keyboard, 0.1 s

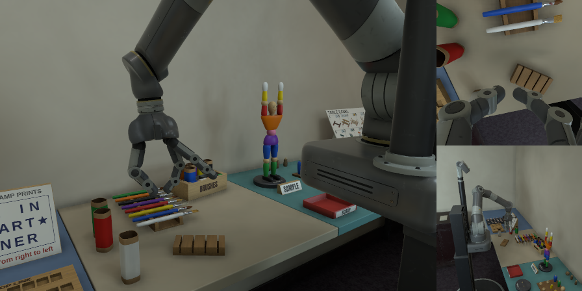R -138 241 705, 9 100 -1, 93 -8 36, 11, tips 0 -19 176, 30 124 157, 0 16 178, -30 125 157. Base. Camera 403, 0 20 98, 100 0 0

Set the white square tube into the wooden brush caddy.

> a6 f2 s27 i1 q4
